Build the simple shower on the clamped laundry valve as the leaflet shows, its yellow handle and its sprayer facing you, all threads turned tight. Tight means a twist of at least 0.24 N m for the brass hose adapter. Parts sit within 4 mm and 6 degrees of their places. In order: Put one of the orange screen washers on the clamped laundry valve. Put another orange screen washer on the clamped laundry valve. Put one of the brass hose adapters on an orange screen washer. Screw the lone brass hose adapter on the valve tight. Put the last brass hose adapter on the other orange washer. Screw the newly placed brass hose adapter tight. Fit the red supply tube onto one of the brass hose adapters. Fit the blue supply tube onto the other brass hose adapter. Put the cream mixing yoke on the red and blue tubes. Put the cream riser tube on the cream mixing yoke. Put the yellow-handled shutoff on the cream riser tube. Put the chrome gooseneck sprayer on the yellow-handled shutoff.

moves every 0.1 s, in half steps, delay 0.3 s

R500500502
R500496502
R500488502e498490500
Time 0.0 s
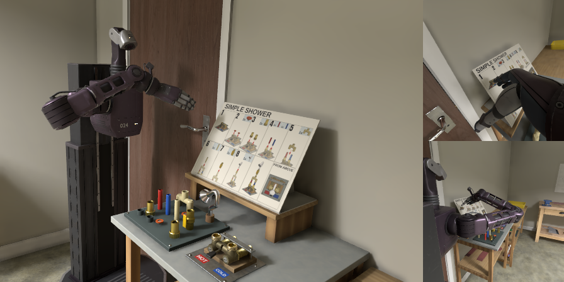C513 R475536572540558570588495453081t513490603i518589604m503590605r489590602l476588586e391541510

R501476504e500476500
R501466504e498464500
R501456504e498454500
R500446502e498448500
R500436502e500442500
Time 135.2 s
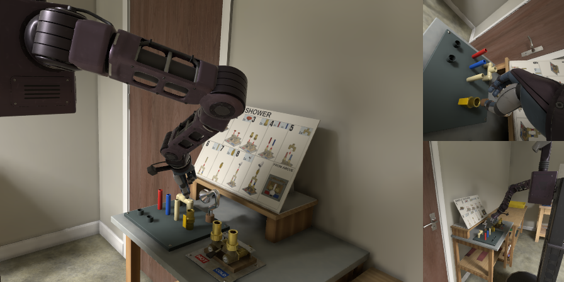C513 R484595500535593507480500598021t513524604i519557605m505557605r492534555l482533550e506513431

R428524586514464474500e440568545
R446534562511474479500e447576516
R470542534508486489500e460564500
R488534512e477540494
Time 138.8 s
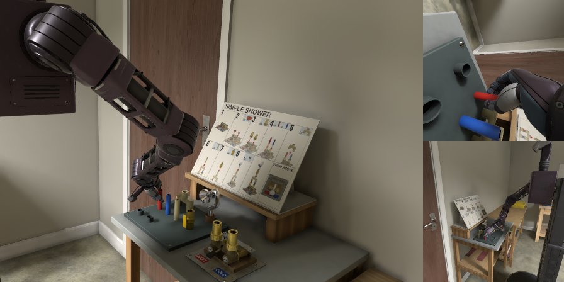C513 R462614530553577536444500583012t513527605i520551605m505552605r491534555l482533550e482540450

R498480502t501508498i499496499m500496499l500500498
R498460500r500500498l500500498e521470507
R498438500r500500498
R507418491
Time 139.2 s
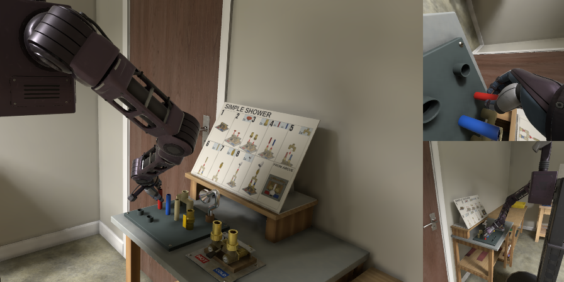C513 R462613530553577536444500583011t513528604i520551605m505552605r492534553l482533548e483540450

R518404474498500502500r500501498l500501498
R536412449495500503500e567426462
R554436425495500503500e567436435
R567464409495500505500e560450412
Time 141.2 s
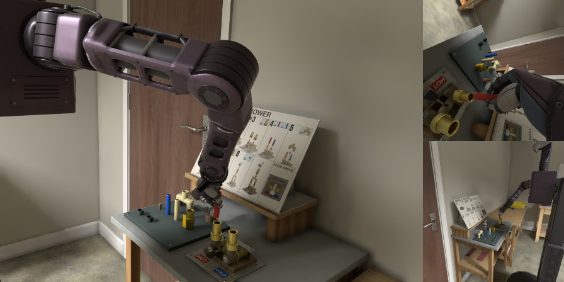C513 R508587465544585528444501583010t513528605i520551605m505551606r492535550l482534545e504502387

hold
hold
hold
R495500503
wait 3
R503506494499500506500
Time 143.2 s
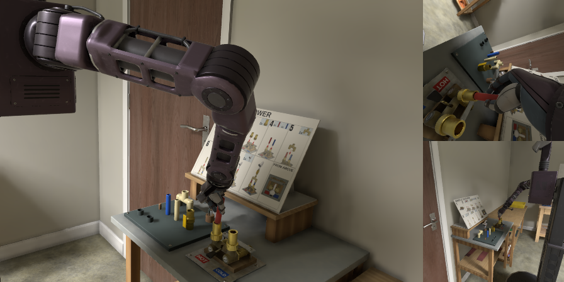C513 R510592466539588526444500583010t513528605i520551605m505551606r492535550l482534545e505503391

R496504497
hold
hold
R502506500504496503500
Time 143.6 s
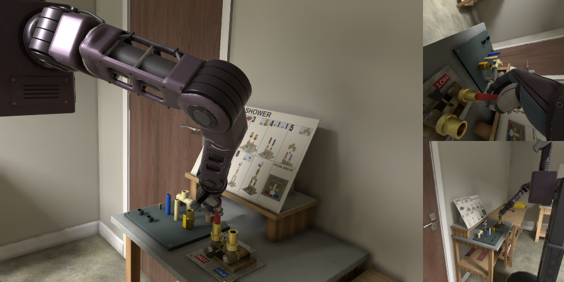C513 R508592465546583531444500583010t512528604i520550606m506551605r491536549l482534545e501509385

R502510500509492507500t502507498m499496498
R502514498509492509500
R502516500507494509500
R502520502503496505500
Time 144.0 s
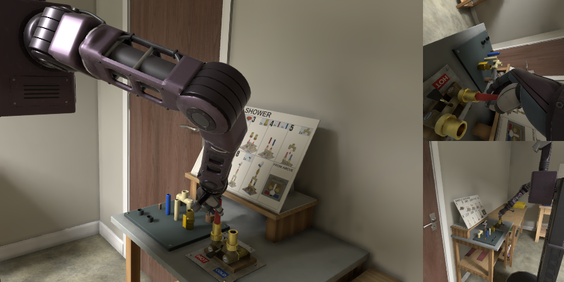C513 R508593465545583533443498582010t512528604i521550606m506551605r491536549l482534545e501510384

R502522502502498502500
R502522500
R504524501t503509498i499499499m500498500
R504526503
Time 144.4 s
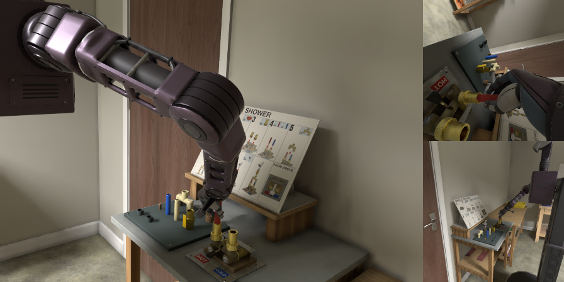C513 R508594465540583539440491579011t512526605i520549606m505550604r491536549l482534545e499514383

R504526501
R502526500
R502524502
R502524500t500509498i500497499
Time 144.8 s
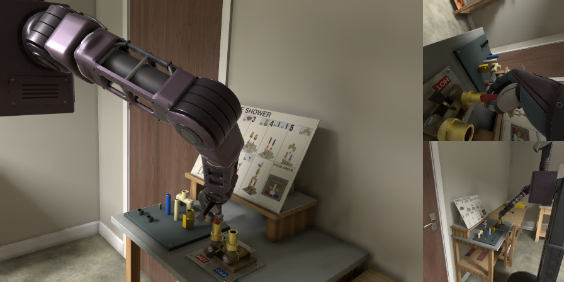C513 R508596465540583539440491579011t513527605i520550605m505550605r491536549l482534545e498516383

hold
hold
R504510501t501507498
R504500501t501502500i500499500m500499500r500500501
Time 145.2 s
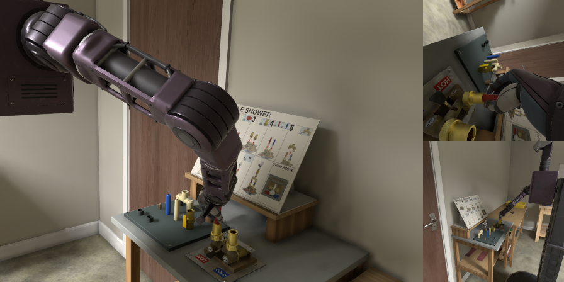C513 R508597465540583540440491579011t512526605i520549605m505550605r491537548l482534545e498518383

R504496503t500499500i500501500m500501500
R502494502t500496500i500503500m500503500
R498484500t500494500i500505500m500505500
R496474497t500493500i500509500m500508500r500498502l500500501
R494462497r500499502
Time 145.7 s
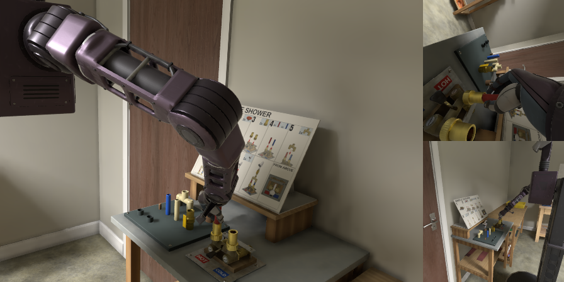C513 R509597465539583539440491579012t513526605i520550605m505551606r491537549l482534545e498516383

R492456497t500498500r500497504l501498503
R492454497i499501500
R492458497r500499503l501499503
R494472497
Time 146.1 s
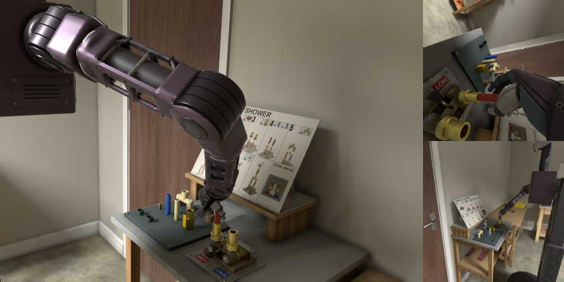C513 R508593464539583539440491579026t512519605i520558605m505558605r491535551l482534545e499512382

Rr500500502
Rt500500499l500500501
hold
hold
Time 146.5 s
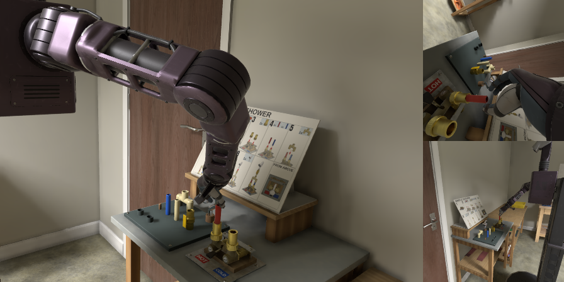C513 R507585464539583539440491580028t512519605i520560605m505559605r491534554l482532549e500505380

R490490515t500501500i500499500
R477484531500500498500
R459488558501502496500
R443502578499502494500
R433514595499502494500e526528593
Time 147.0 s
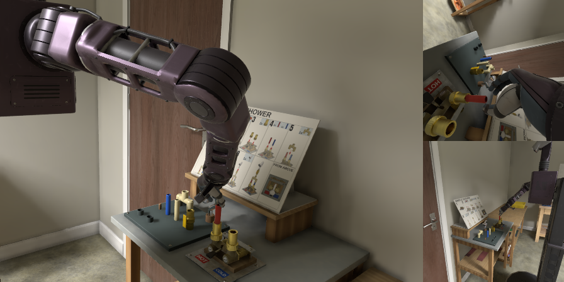C513 R507584464539583539440491579028t513519604i519559605m505559605r491534555l482532550e500505380

R428520600499502492500e520538606
R428520600501504492500e511542611
R426520600501504492500
R428520600501502492500
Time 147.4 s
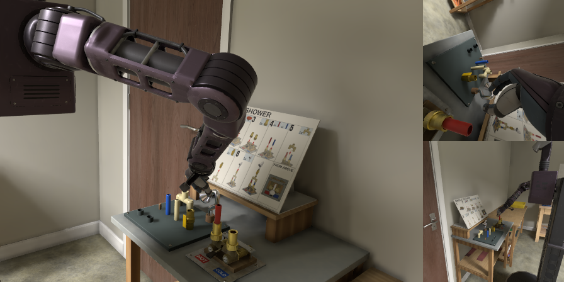C513 R498584478542582538441494580026t513520604i519559605m505559605r491534555l482532550e505507393

R428520600501502492500
R428524598501502494500e469542619
R431530595499504494500
R442546576499502494500
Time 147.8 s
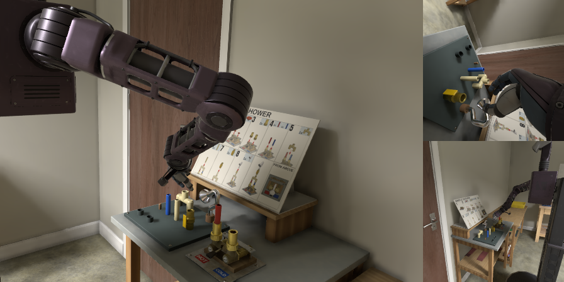C513 R485588498548580537442497581026t513520604i519559605m505559605r491534555l482532550e506516416

R457558558501502494500
R475558531
R490544511500500498500
R498526500
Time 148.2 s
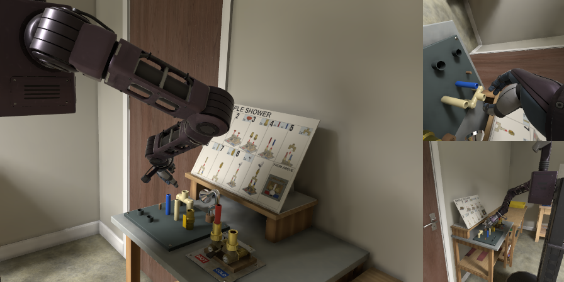C513 R472595516552578536444499583026t513520604i519559605m505559605r491534555l482532550e499524437

hold
hold
hold
R498514500
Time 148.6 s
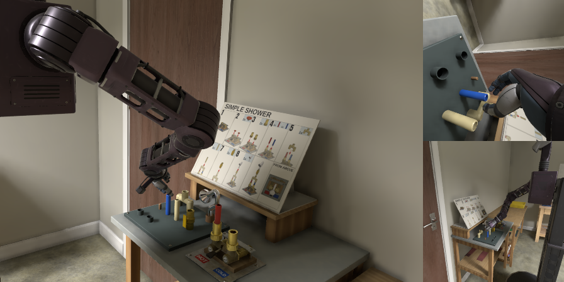C513 R470604520553577536444500583026t513520604i519559605m505559605r491534555l482532550e493532441

R498528500
R498536500
R498532500
R498528500e486516500
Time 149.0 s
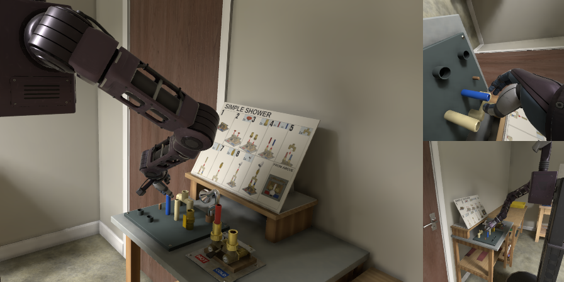C513 R470606520553577536444500583026t513520604i519559605m505559605r491534555l482532550e493533441

R498522500e488512502
R498516500e492508501
R496510499e494508501
Re498504500
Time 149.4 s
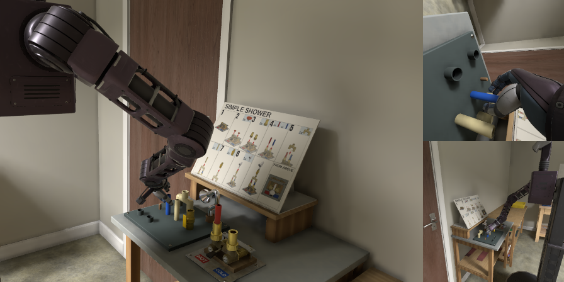C513 R470612520553577536444500583026t513520604i519559605m505559605r491534555l482532550e490537441

hold
hold
Rt500511500i500490500m501489500
Rt500504499i500498499m500498499
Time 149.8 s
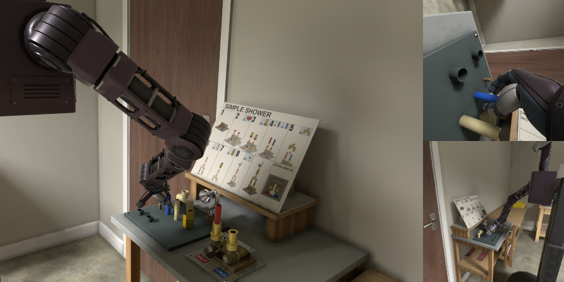C513 R470614520553577536444500583026t513520604i519559605m505559605r491534555l482532550e489539441

Rt500503500i500496500m500496500
Rt500504500i500495500m500495500
Rt500502500i500496500m500496500
Rt500504500i500495500m500495500
Rt500503499i500499499m500498499
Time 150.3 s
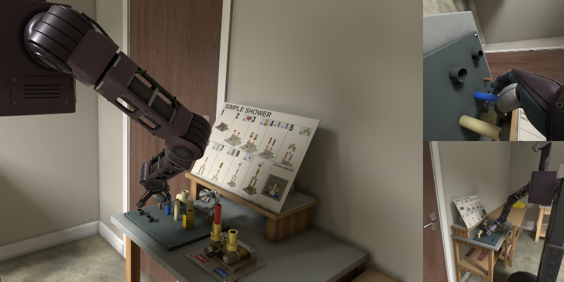C513 R470614520553577536444500583017t513525604i520554605m505555605r491534555l482532550e489539441

Rt501507498i500498499m500497498r500500498l500501499
R500494502l501500498
R500480502t501508498i499496499m500496498r500500497
R498460502t500507498l501500498
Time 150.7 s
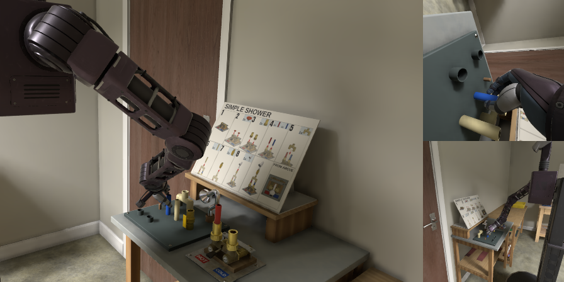C513 R470613520553577536444500583012t513526605i520550606m505551606r491534555l482532550e489539441

R498436500r500500498l500500498
R505416491504502503500r500500498e542444490
R518398476507502507500
R536402453508502511500r500501498l500501499
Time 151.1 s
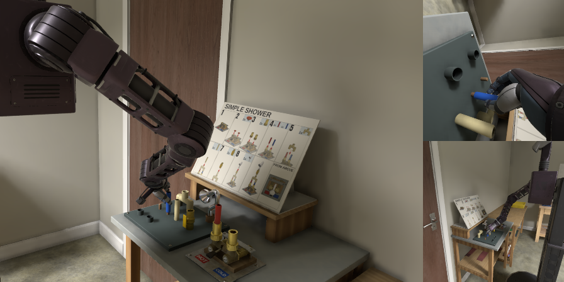C513 R470610520553577536444500583011t513527604i520550605m506551605r492534553l483533547e491536441

R553422429508502513500
R569444409508500513500
R574460402508500511500e529456367
R576466398505498509500
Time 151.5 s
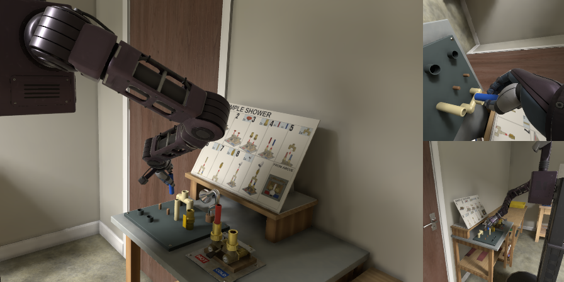C513 R473592516550578538445495583011t513527604i520550605m506551605r492534551l482533546e500525434

R574470400501498506500
R574470402499498504500
R574470402496498501500
R576468402492498501500
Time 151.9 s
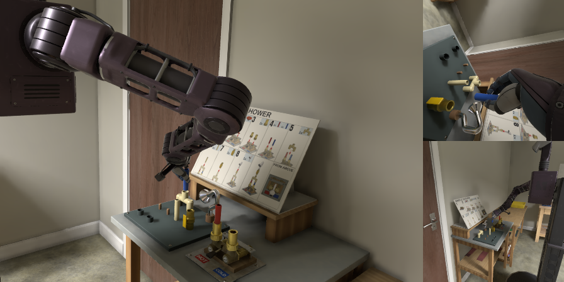C513 R487583497544579542446486583011t513527604i520550605m506551605r492534550l482534545e506515409

R574468404490498500500
R574476404486500498500
R574488404482500497500
R565518417480502497500
